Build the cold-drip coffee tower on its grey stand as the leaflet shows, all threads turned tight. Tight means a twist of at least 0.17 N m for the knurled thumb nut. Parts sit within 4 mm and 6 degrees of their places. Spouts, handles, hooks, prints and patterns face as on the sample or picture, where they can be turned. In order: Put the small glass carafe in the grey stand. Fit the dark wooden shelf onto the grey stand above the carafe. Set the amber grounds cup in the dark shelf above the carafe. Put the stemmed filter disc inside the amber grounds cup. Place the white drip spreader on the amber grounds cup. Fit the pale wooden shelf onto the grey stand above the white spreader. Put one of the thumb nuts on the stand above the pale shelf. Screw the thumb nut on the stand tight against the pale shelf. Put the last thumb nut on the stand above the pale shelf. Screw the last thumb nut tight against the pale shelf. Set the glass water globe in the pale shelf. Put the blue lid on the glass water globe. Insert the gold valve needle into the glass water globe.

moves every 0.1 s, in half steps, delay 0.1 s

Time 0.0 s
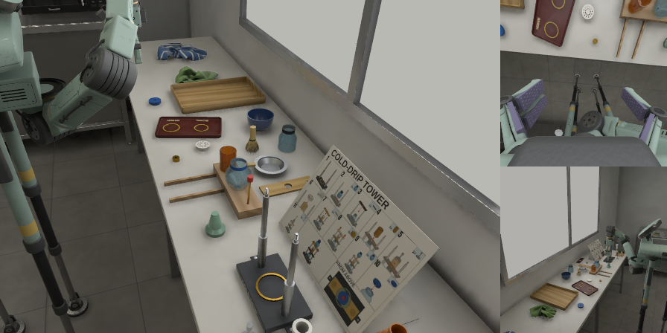C536 R414606537500600500544500410120e423589459

hold
R500494500
R500482500e500482500
R500470500e500468500
R500468500e502464498
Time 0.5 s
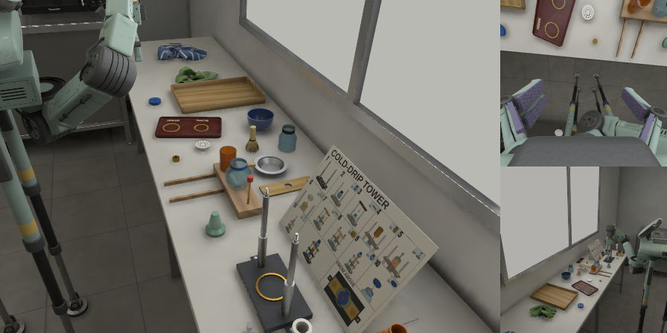C536 R415604538500600500544500410120e423588459

R500482500
R500494500
hold
hold
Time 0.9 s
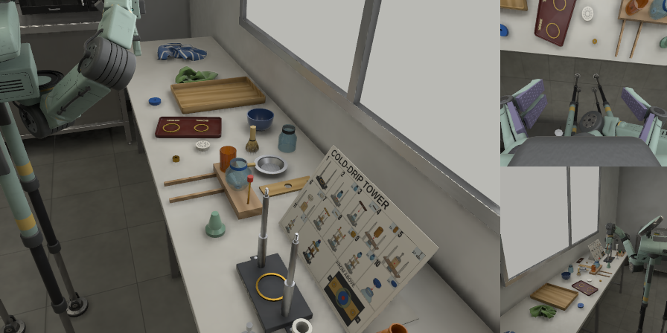C536 R414600537500600500544500410120e423583459

hold
R500500502
R496508515500504500500
R488518530500510500500
R478532554500516500500e507486535
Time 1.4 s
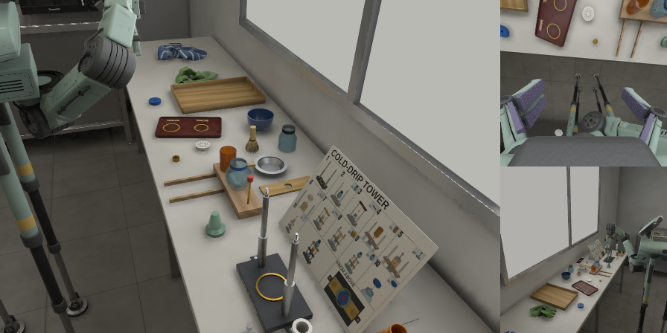C536 R414601539500600500543500410120e423583460

R473544575500522500460e523492557
R469552588500526500460e534500578
R467554592502528500460e535506586
R467554590502526500460e531508586
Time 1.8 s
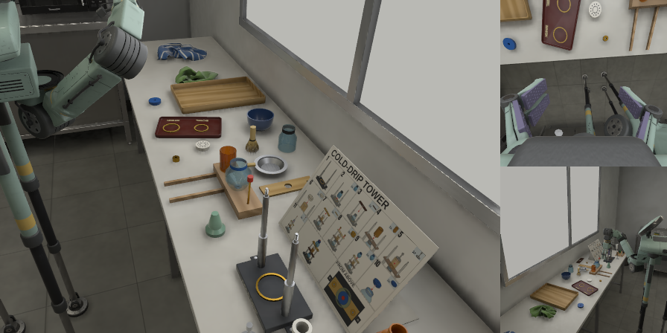C536 R407612557500600499525499403106e429581475

R467552588502526500460e532514590
R472542571502522500464e528522579
R480532556502516502500e524526565
R487522536502510502500e519526546
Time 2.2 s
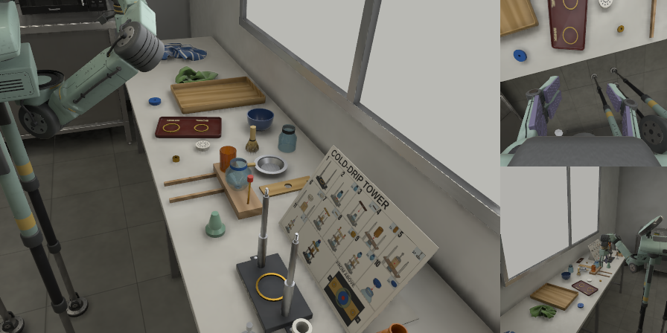C536 R402620571500600499511499401074e433583489

R493512521502506500500e514520528
hold
hold
R500500500
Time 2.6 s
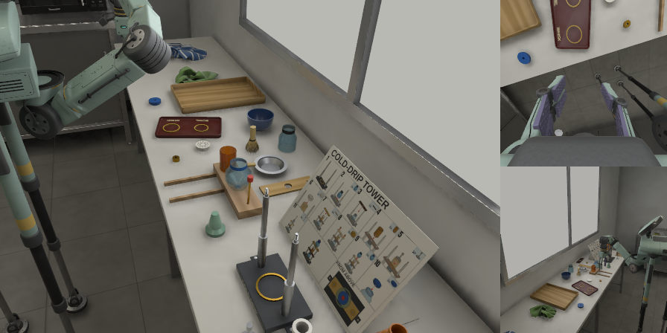C536 R401623575500600500507500400061e436587496

hold
hold
B502500495
B506501486
B510502474
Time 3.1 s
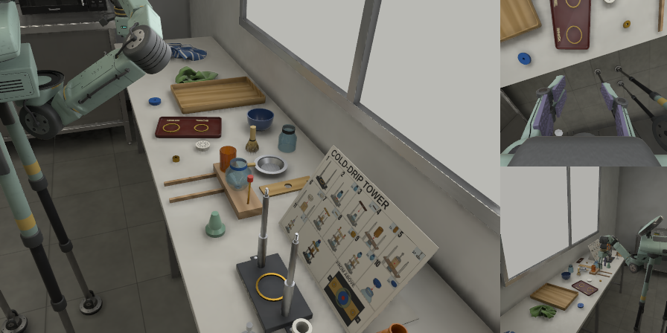C536 R403623574500600500505500400061e437587495

B514502464
B517502454
B521503445
B524503437
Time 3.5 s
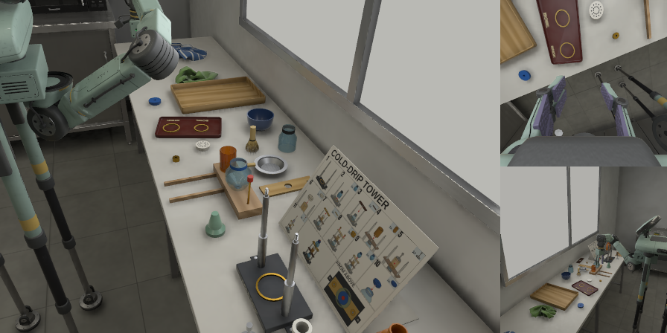C536 R418623567500600500495500400061e442587487

B527504432
B529503426
B530503421
B531503420
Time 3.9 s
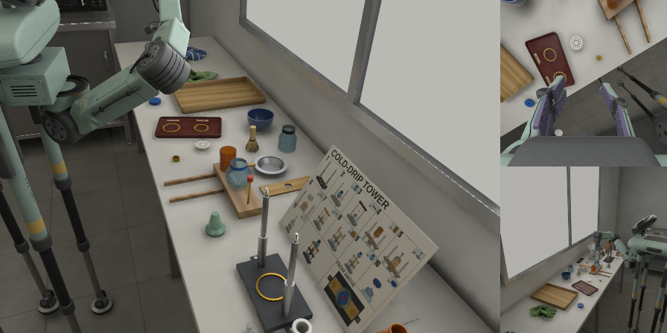C536 R445623550500600500475500403061e452587466

B531504420
B531504420
B529503423
B529503424
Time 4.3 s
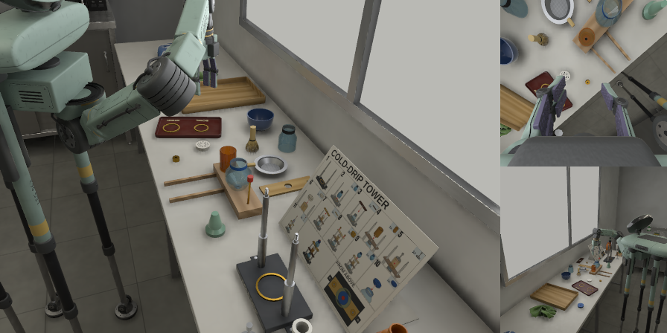C536 R471623523500600500453500412061e458587440

B527503430
B524503438
B522503444
B518503453
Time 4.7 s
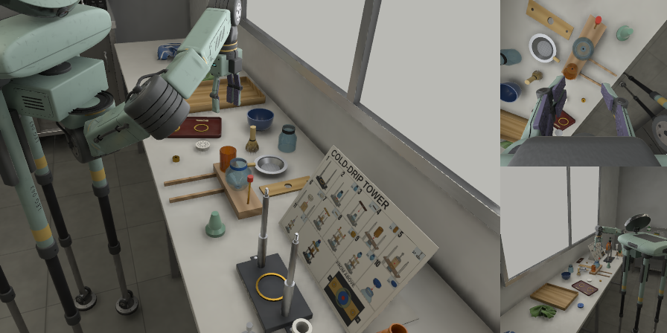C536 R487623496500600500437500423061e459587416

B514502462
B510501473
B506501483
hold
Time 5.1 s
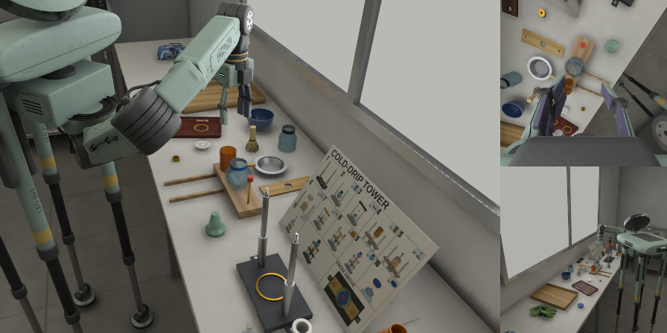C536 R493623480500600500429500429061e457587402

hold
hold
hold
hold
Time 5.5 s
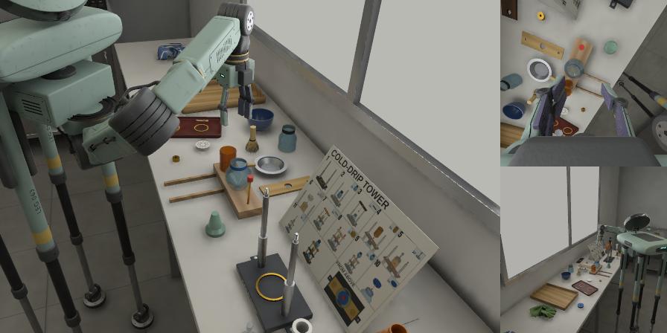C536 R493623480500600500429500430061e456587401

R508506513500504500500e520510509
R516514528500510500500e541520520
R530526552500516500500e562530537
R541536571500522500500e569526554
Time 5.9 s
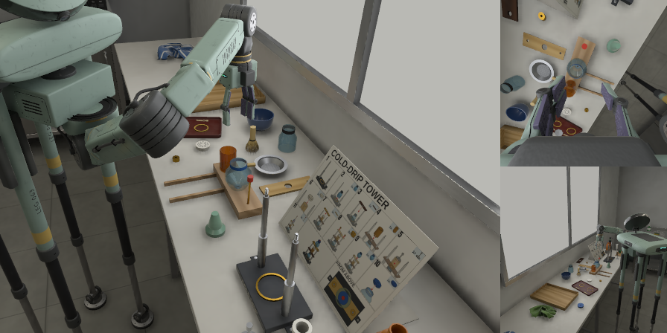C536 R496625483500600500425500433061e460589403

R547544582500526500500e567518567
R549544586500528500500e567526571
R550544590502530498500e564526577
R550546590502530498500
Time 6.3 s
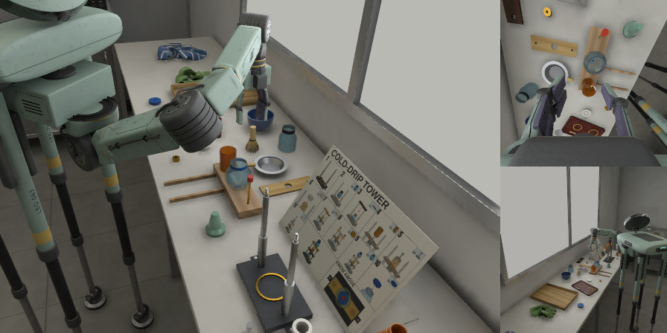C536 R505633500499600500414499448061e475594416

R550546590500530498500
R551544587500528498500
R552544589502528498500
R552546589502530498500
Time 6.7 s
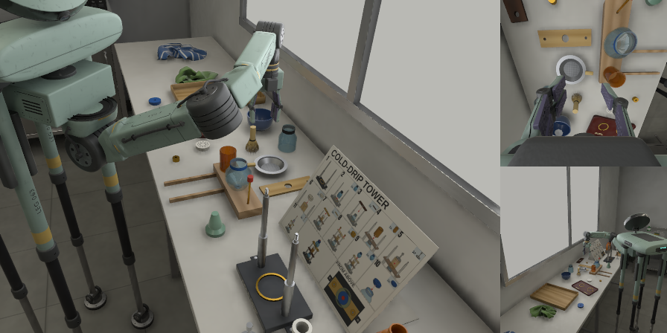C536 R516643519499600499405499468061e484597434

R551544587502530498500
R551544587502528498500
R552546589502528498500
R551544587502528498500
